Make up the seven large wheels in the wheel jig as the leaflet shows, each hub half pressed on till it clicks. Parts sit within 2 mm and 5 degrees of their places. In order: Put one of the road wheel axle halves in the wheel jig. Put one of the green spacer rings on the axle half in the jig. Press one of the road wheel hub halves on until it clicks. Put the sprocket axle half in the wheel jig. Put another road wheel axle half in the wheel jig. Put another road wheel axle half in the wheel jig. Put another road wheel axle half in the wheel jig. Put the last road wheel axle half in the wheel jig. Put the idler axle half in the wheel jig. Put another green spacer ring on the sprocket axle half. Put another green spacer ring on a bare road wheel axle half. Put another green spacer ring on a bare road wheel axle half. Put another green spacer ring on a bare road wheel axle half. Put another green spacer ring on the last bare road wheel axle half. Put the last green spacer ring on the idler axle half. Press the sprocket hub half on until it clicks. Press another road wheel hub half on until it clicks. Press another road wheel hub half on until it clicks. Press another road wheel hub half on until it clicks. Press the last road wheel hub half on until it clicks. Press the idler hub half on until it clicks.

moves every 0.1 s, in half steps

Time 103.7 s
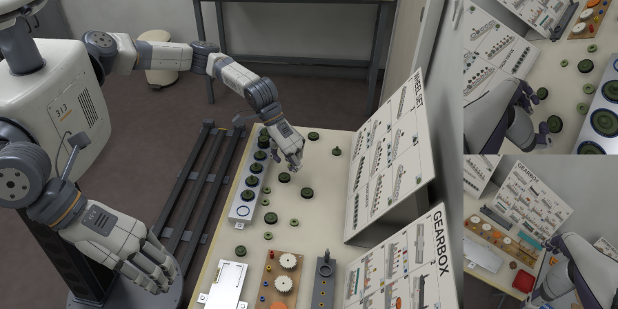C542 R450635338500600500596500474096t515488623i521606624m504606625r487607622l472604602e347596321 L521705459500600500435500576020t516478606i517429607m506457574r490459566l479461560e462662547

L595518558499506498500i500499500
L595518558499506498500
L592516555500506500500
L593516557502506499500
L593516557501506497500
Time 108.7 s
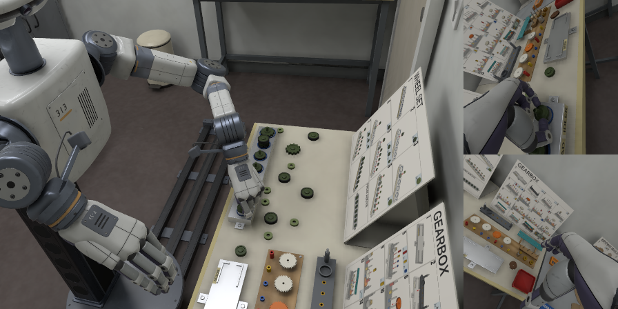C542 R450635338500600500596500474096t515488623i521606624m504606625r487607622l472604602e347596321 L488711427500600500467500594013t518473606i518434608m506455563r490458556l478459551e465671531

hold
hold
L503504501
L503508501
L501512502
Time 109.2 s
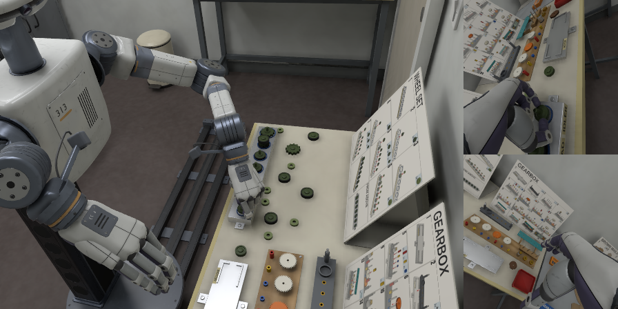C542 R450635338500600500596500474096t515488623i521606624m504606625r487607622l472604602e347596321 L488712427500600500467500594013t518473606i518434608m506455563r490458556l478459551e464671531

L501512502
L500508500
L500502500
hold
hold
Lt500496498i501505498
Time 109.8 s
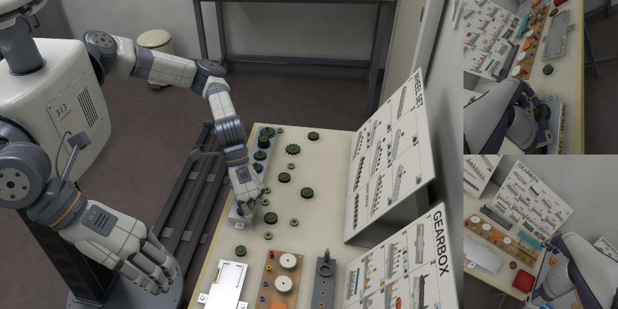C542 R450635338500600500596500474096t515488623i521606624m504606625r487607622l472604602e347596321 L488713427500600500467500594013t518473606i518434608m506455563r490458556l478459551e464672531

Lt500499500i500501500
Lt500502500i500498500
L500498500t499505501i499496500
L503488501502502499500t499505500i499495500
L505474506500506500500m500500502r500501501l500500501
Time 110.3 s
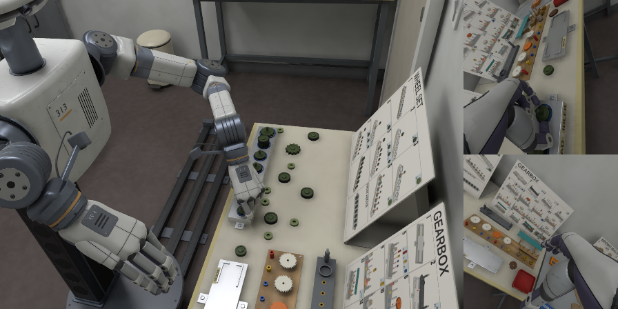C542 R450635338500600500596500474096t515488623i521606624m504606625r487607622l472604602e347596321 L489712428500600500468500595021t517478607i517429608m506455563r490458556l478459551e464671531

L513460518500518500500m500501506r501503503l501502503
L522454527500528500500t500499500i500501500m500501511r500501510l501502508
L529466532500536500500t500496499i501504499m500501508r500500508
L531490536500538500500t500497500i500503500m500500505r500499505
L530508539500540500500t500497499i500503499m500500501
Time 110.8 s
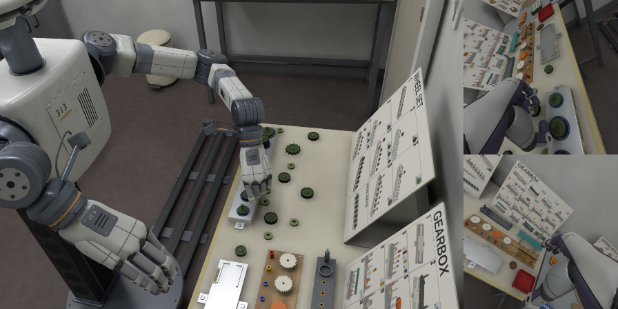C542 R450635338500600500596500474096t515488623i521606624m504606625r487607622l472604602e347596321 L495705436500600500495500600016t517475606i517432608m506457574r490460565l479461559e466664535

L530516539500540500500t500499500i500500501r500500501
L529520537501540502500t500499499i500503499r499500500
L531522536500540500500t500501500i500499500r500500501
L531522536500540500500
L528520535500538500500
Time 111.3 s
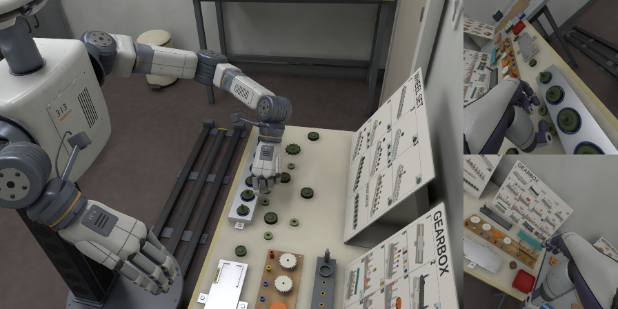C542 R450635338500600500596500474096t515488623i521606624m504606625r487607622l472604602e347596321 L503710446500600500531500595016t517475606i517431607m506457574r490460566l479461559e467664534

L522514527500530500500
L515510517500520500500
L507506510500510500500
hold
hold
hold
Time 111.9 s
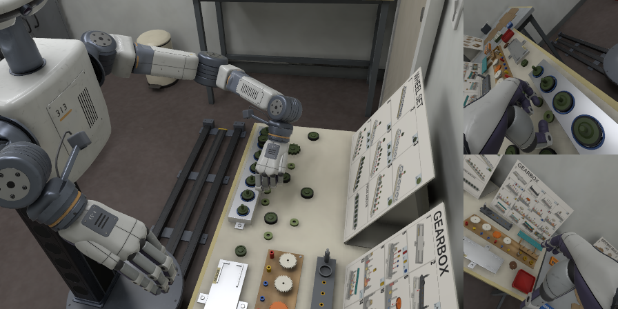C542 R450635338500600500596500474096t515488623i521606624m504606625r487607622l472604602e347596321 L505712449500600499543501590016t517475606i517431607m506457574r490460566l479461559e468664532

L500514500e502498499
L500526500
L500534500
L500532500
L500524500
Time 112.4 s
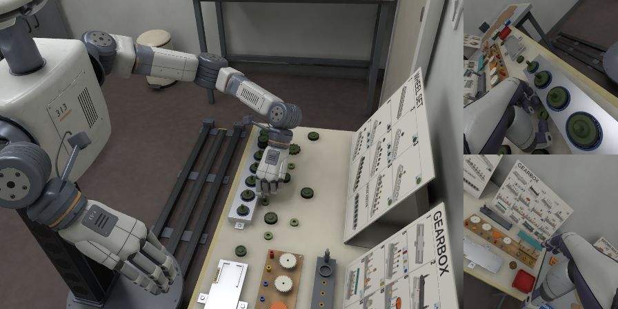C542 R450635338500600500596500474096t515488623i521606624m504606625r487607622l472604602e347596321 L505718449500600500543501590016t517475606i517431607m506457574r490460566l479461559e467666531

L500514500t501496500i501505500
hold
L498506501502500499500t500496500
L500506500i500504500
Lt500501500i500504500
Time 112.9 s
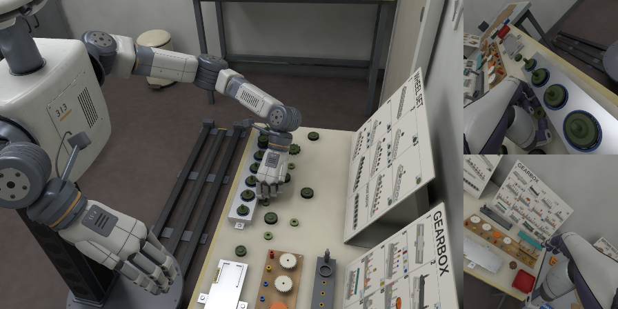C542 R450635338500600500596500474096t515488623i521606624m504606625r487607622l472604602e347596321 L505720449500600500543500590010t517471606i518436607m506457574r490460566l479461559e467666531

Li500501500r500500499
Lt500498499i500502499m500500498r500500497l500500498
Lt501495498i501504498m500500497
L501500502t500495498m500500497r500500497l501500497
L501488502t500495498i501506498m500500497r500500497
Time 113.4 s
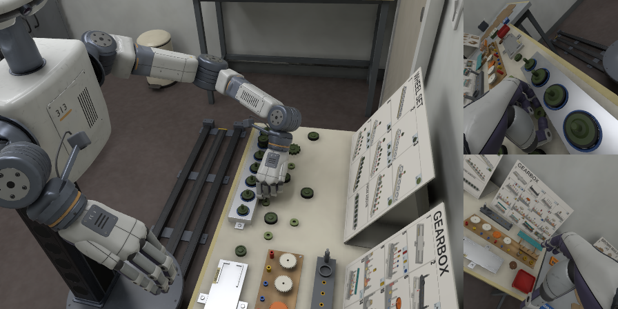C542 R450635338500600500596500474096t515488623i521606624m504606625r487607622l472604602e347596321 L505720449500600500543500590009t518470606i518437607m507457571r490460563l479461557e467666531

L499472503i501507498m500500497r500500497l501499498
L500450513500494500500t500498499i501505498m500500497r500500497l500500498
L504436531500488500500t499499500i500504499m500500497r500500497l500500498
L507430559500478500500r500499498l500499498
L507434581500468500500m500499499l500499499
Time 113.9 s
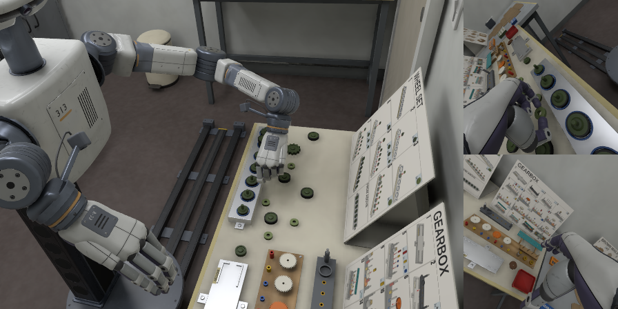C542 R450635338500600500596500474096t515488623i521606624m504606625r487607622l472604602e347596321 L506707456500600500535500594008t518470606i518437608m507457567r490460559l479460553e466662539

L506452595500464500500i501504498e464466591
L507474597498464501500r499499500e456468588
L508496598499462503500
L509510596501462502500
L509516596500464500500
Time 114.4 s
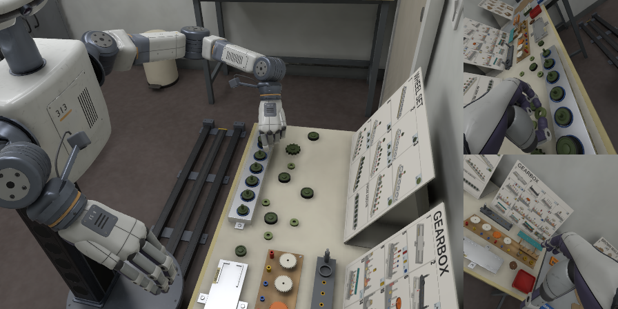C542 R450635338500600500596500474096t515488623i521606624m504606625r487607622l472604602e347596321 L508701481500600500501500600009t517470606i518437608m507456566r490458559l479460553e453654562

L509518596500464500500l500500501
L509518596500464500500
L506516590500466500500
L506514571500472500500
L505510547502480499500
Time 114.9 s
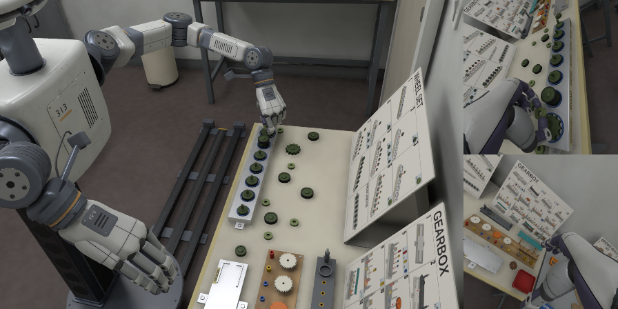C542 R450635338500600500596500474096t515488623i521606624m504606625r487607622l472604602e347596321 L509705505500600499470500596009t517470606i518437608m507456566r490458559l478460554e439648575

L503504523
hold
L501500502500500500500
hold
L500502500
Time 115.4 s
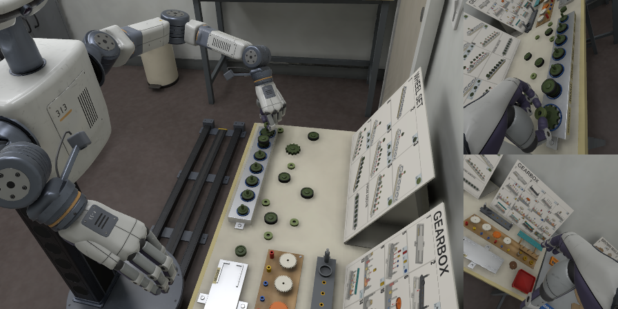C542 R450635338500600500596500474096t515488623i521606624m504606625r487607622l472604602e347596321 L510706508500600500467500594009t517470606i518437608m507456566r490458559l478460554e438647577

L500504500
L500508500
L500514500
L498520501
L498520501
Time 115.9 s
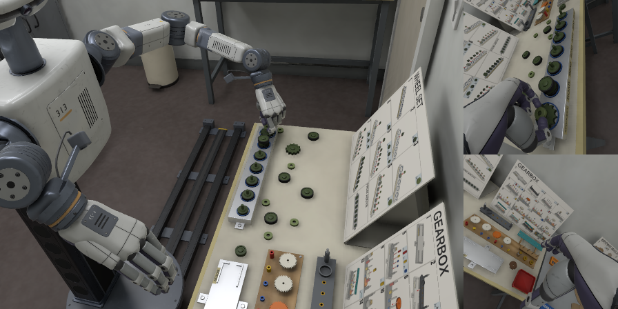C542 R450635338500600500596500474096t515488623i521606624m504606625r487607622l472604602e347596321 L509709508500600500466500594009t517470606i518437608m507456566r490458559l478460554e438648577

L500518500
hold
L499504498
hold
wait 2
Lt500500499i500502499
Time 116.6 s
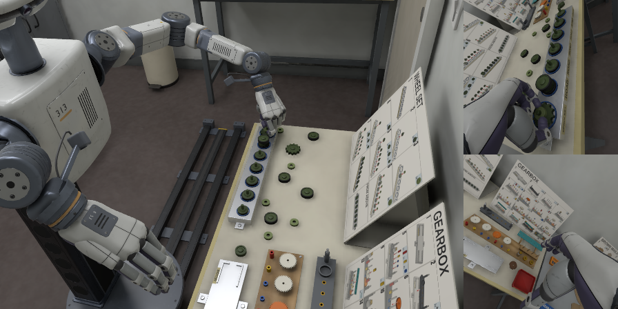C542 R450635338500600500596500474096t515488623i521606624m504606625r487607622l472604602e347596321 L509711508500600500467500594009t517470607i518437608m507456566r490458559l478460554e438649576

Lt501500500i500501500
Lt500502500i500498500
L503500501t500504500i500495500
L511492508t499505501
L523486515t499503500i499496500m500500502r500500501l500500501
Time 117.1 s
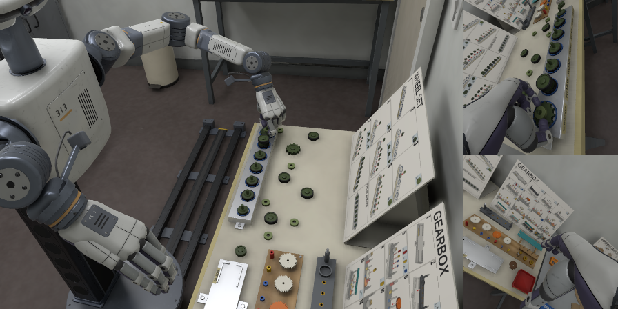C542 R450635338500600500596500474096t515488623i521606624m504606625r487607622l472604602e347596321 L510711508500600500467500594015t518474607i518433608m507456566r490458559l478460554e438649576

L537492526m500501505r500502503l500500502
L547504533m500500505r500502503
L543512533m500500505r500502503l500500502e519510484
L530514521i500501500r500500502e516504488
L514510511r500500502l500500502
